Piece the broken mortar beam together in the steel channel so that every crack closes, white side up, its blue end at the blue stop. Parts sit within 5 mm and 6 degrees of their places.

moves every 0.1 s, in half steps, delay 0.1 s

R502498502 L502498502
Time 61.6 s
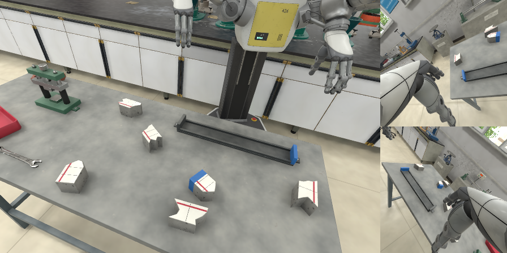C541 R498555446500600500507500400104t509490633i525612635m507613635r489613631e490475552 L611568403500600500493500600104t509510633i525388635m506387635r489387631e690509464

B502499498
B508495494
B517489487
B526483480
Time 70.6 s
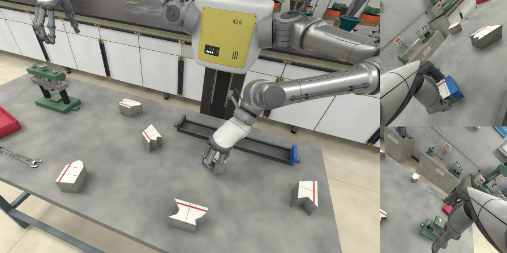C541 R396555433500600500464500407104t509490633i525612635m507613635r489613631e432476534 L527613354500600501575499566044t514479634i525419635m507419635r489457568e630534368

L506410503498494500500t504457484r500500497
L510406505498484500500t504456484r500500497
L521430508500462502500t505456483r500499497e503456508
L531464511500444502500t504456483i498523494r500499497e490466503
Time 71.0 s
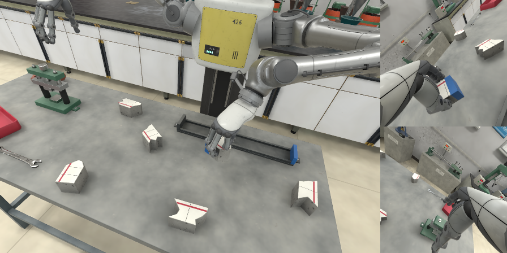C541 R396555433500600500464500407104t509490633i525612635m507613635r489613631e432476533 L529595354500600500566500575044t514479634i525419635m506419635r489456564e632525370

L537488514498434500500t504456483r500499497
L537496514498432500500t504456483r500499498
L537496514498432500500t504456483
L537498514498432500500t504456483r500498499
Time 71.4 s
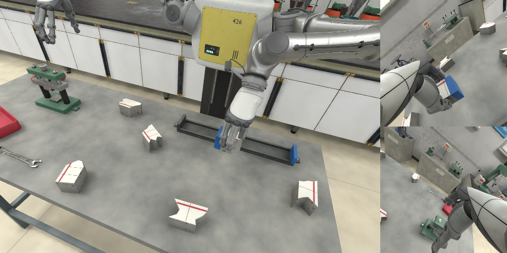C541 R396555433500600500464500407104t509490633i525612635m507613635r489613631e432475533 L535594356499600499531502595044t514479634i525419635m506419635r489455561e628522370

L537500516498432500500t504456483m500523492
L537500514500432502500t504456483
L537498514500432502500t504456483
L539498514498432502500t504456484e461504490
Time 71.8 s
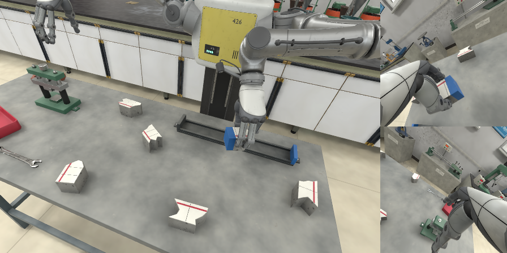C541 R396555433500600500464500407104t509490633i525612635m507613635r489613631e432475533 L544594359498600497478502598044t514479634i526419635m508419635r489453560e621523367

L539498514498432500500t504456484e458482494
L539498514500430500500t504456483e460460500
L537498514500430502500t504456483e459446506
L537498514500432502500t504456483e467446509
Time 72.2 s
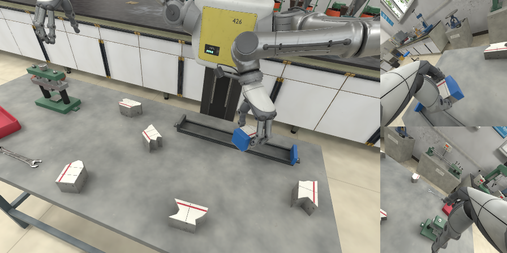C541 R396555433500600500464500407104t509490633i525612635m507613635r489613631e432475533 L551594361498600496435502576044t514479634i526420635m508419635r489453560e614516367

L537498514500432504500t504456483e473450511
L539500514500432504500t504456483e483460510
L539498512500432504500t504456483e491472509
L541498512502430502500t504456483e506492505
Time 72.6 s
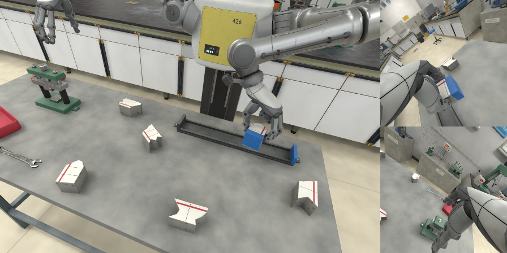C541 R396555433500600500464500407104t509490633i525612635m507613635r489613631e432475533 L557594364497600494410500544044t514479634i526419635m508419635r489453560e611508370

L539498512502430504500t504456483e522510500
L539500512500432504500t504456483e530516499
L539500512500432504500t504456483e534514502
L539498514502432504500t504456483e538512506
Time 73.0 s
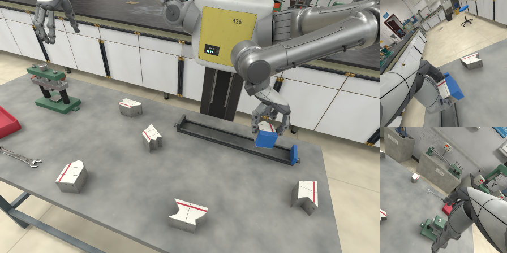C541 R396555433500600500464500407104t509490633i525612635m507613635r489613631e432475533 L565594366498600493400497497044t514479634i526419635m508419635r489453560e616509370

L539498514501432506500t504456483
L539498514499434506500t504456483
L539498514499434506500t504456483
L539498514501434506500t504456483
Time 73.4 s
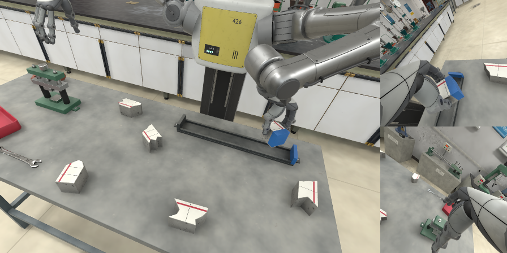C541 R396555433500600500464500407104t509490633i525612635m507613635r489613631e432475533 L573594368497600491416493446044t514479634i526419635m508419635r489453560e627512372

L539498514501432508500t504456483
L539500512499434508500t504456484
L537512512501438506500t504456484
L535526512501444506500t504456483
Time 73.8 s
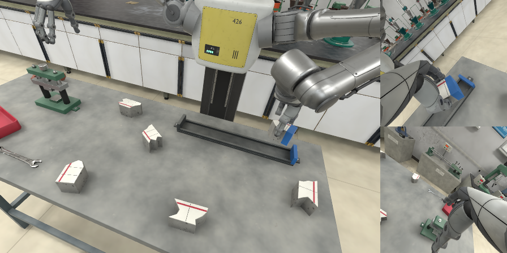C541 R396555433500600500464500407104t509490633i525612635m507613635r489613631e432475533 L580595370497599490446490417044t514479634i526419635m508419635r489453560e641515378

L527540507502464504500t504456483
L518546502500484502500t504456483
L508540499t504456484
L504528500t504456484
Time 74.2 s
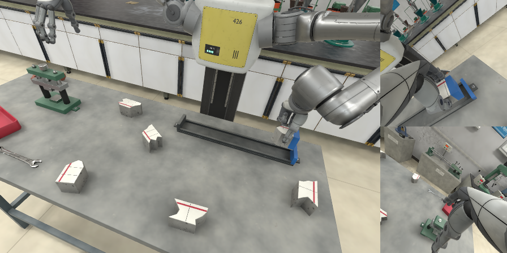C541 R396555433500600500464500407104t509490633i525612635m507613635r489613631e432475533 L585604371497599490466490406044t514479634i526419635m508419635r489453560e646520379

L502514502t504456483
Lt504456483
Lt504456483
Lt504456484
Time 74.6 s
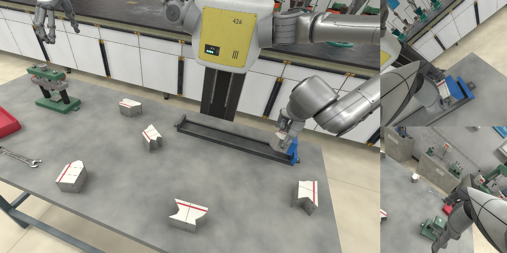C541 R396555433500600500464500407104t509490633i525612635m507613635r489613631e432475533 L585607371497599490466490407044t514479634i526419635m508419635r489453560e646521379

Lt504456484
Lt504456483
Lt504456483
L500496502t504456483
Lt504456484
Lt504456484
Lt504456483
Lt504456483
L496494502t504456483
L486494503498496498500t504456484
L483500504496496498500t504456484
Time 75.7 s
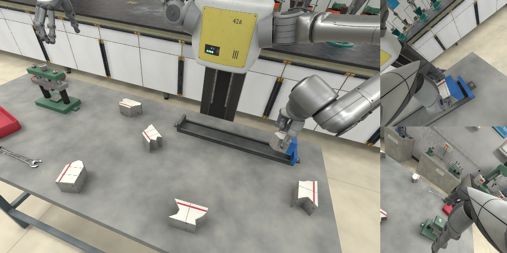C541 R396555433500600500464500407104t509490633i525612635m507613635r489613631e432475533 L583607371497599490466490406044t514479634i526419635m508419635r489453560e645521378

L490508503t504456483
L500516502t504456483
L504520500t504456483
L504518502t504456484
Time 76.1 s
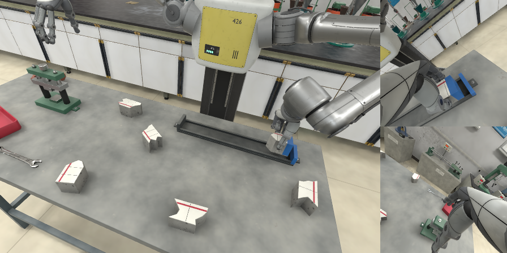C541 R396555433500600500464500407104t509490633i525612635m507613635r489613631e432475533 L582610371498599489467489406044t514479634i526419635m508419635r489453560e643522377

L502512502t504456484
L504504504t504456483
L505500507502498498500t504456483
L506500505504500498500t504456483
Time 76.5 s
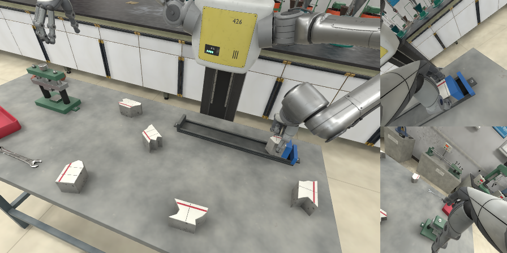C541 R396555433500600500464500407104t509490633i525612635m507613635r489613631e432475533 L583612372499599490468490406044t514479634i526419635m508419635r489453560e643523376

L506502499508500497500t504456484
L507504493513500495500t504456484
L509504491513500495500t504456484
L509502491508500497500t504456484
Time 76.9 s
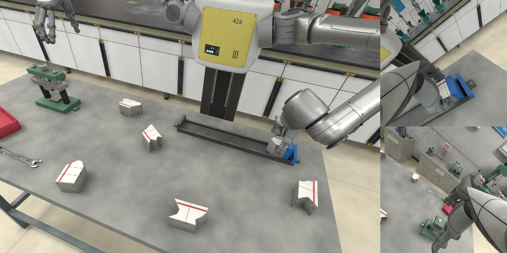C541 R396555433500600500464500407104t509490633i525612635m507613635r489613631e432475533 L584614371501600497467498406044t514479634i526419635m508419635r489453560e641526375

L511500493t504456484
L509498495t504456484
L508498497t504456484
L504498496t504456484
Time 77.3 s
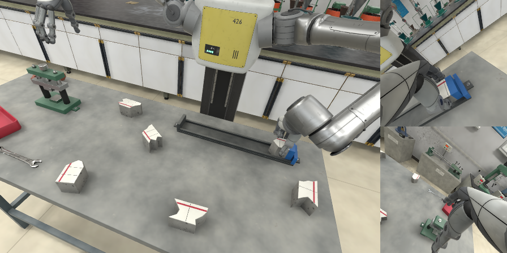C541 R396555433500600500464500407104t509490633i525612635m507613635r489613631e432475533 L586614370502600499467500406044t514479634i526419635m508419635r489453560e642526375

Lt504456484
Lt504456484
Lt504457484
Lt504456484
L500500498t501477495i498512498m499512497
Lt500500501i500501500m500501500
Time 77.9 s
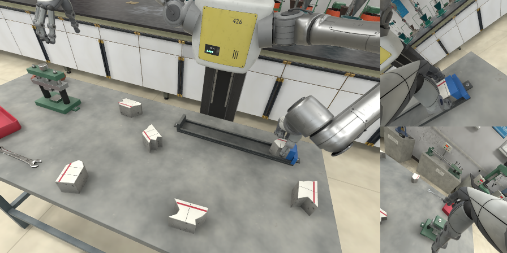C541 R396555433500600500464500407104t509490633i525612635m507613635r489613631e432475533 L586614369502600499467500406044t514479634i526419635m508419635r489453560e642526375

Lt500501500i500499500m500499500
hold
Lt500501500
L502500500t500501500i500501500m500501500
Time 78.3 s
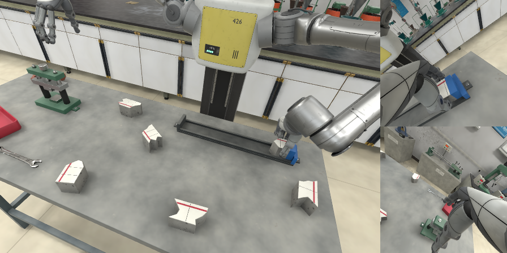C541 R396555433500600500464500407104t509490633i525612635m507613635r489613631e432475533 L586614369502600499467500406049t513480634i526416636m508415636r489453560e642526375

Lt499505500i500497500m500497500
Lt499508499i499492499m499493499r500502505
L500492502t499509499i499488499m499489499
L502474502t499508500i499490500m499490500r500501506
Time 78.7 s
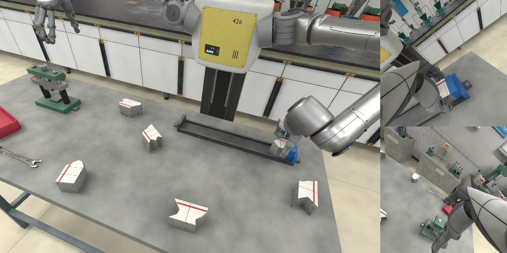C541 R396555433500600500464500407104t509490633i525612635m507613635r489613631e432475533 L586613369502600499467499406067t512489634i526406635m507406635r489455565e642526375

L502450500500502500500i500496500m500496500r500501506
L502424498500504500500t500502500i500501500m500501500r500501505e501462510
L501420486500518500500i500503500m500503500
L502438466502540500500r500501502
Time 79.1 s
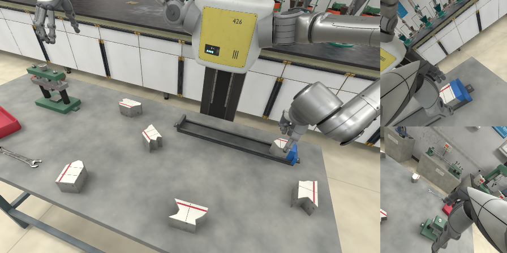C541 R396555433500600500464500407104t509490633i525612635m507613635r489613631e432475533 L586599367501600498459499409071t512492634i525405635m507406635r489456570e643519377

L503464448502558500500
L504486440502566498500
L504496438500568498500
L504500438500568498500
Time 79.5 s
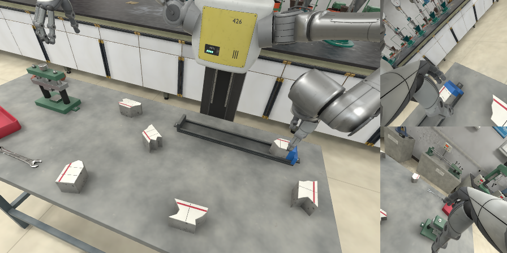C541 R396555433500600500464500407104t509490633i525612635m507613635r489613631e432475533 L587596356501600500427500432070t512492634i525406635m507406635r489457571e636517374

L504498440498568500500e463478490
L506500440498570500500e462468494
L506498438498570500500e472468499
L504500438500568500500
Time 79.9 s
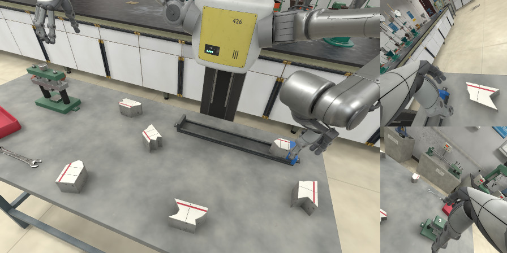C541 R396555433500600500464500407104t509490633i525612635m507613635r489613631e432475533 L587596344500600500404500473070t512492634i525406635m507406635r489457571e630512373

L504500438500568500500
L506502438498568500500
L508508446498566500500
L507520456498558500500
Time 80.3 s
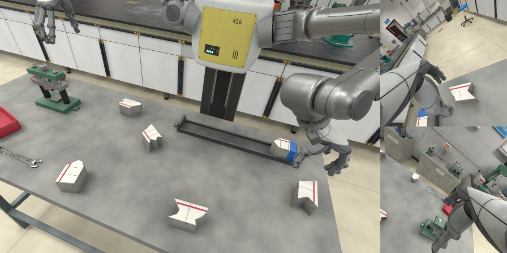C541 R396555433500600500464500407104t509490633i525612635m507613635r489613631e432475533 L588597331500600501402500519070t512492634i525406635m507406635r489457571e630511374

L503532470498546500500
L501538486498530500500
L502532496498516500500
L502518500498508502500
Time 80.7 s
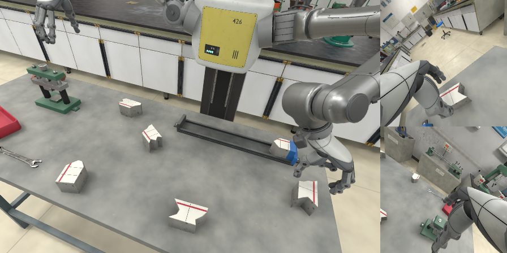C541 R396555433500600500464500407104t509490633i525612635m507613635r489613631e432475533 L588603327501600500409500542070t512492634i525406635m507406635r489457571e632513374

hold
hold
L502498502
hold
L502500502
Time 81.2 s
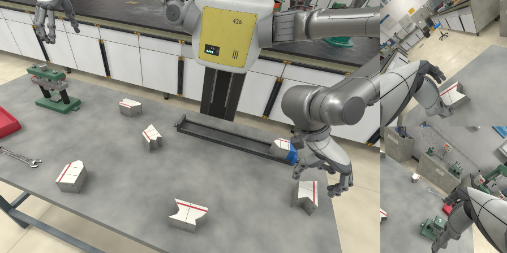C541 R396555433500600500464500407104t509490633i525612635m507613635r489613631e432475533 L588604327500600500410500543070t512492634i525406635m507406635r489457571e632513374

L502508502
L502520502t500498500i500502500m500501500
L502532502t501495500i500505500m500505500
L502540500500498500500t501490500i500505500r500500499
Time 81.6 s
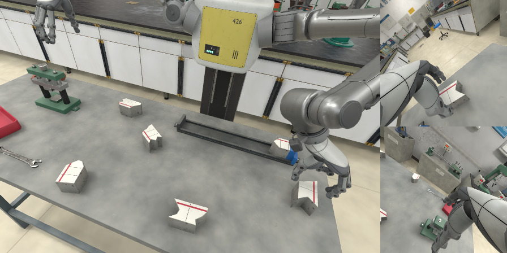C541 R396555433500600500464500407104t509490633i525612635m507613635r489613631e432475533 L588608327500600500410500543066t512490634i525408635m507408635r489457571e631515373

L502538500t500499500i500501500m500501500r500499500
L502532502500500500500t500499500i500503500m500502500
L502522502t500497500i500505500m500505500
L502516502
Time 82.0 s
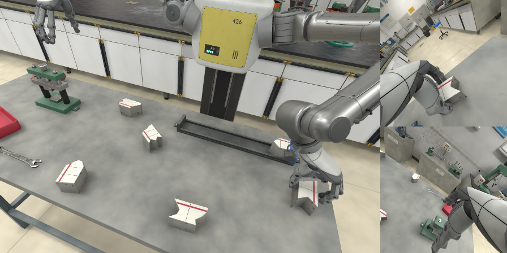C541 R396555433500600500464500407104t509490633i525612635m507613635r489613631e432475533 L588615327500600500410500543057t513486634i525413635m507412635r489456571e630519371

L500508502t501496500i500505500m500505500r500501500
Lt501496500i500505500m500505500
Li500505500m500505500
Lt500501500i500499500m500502500
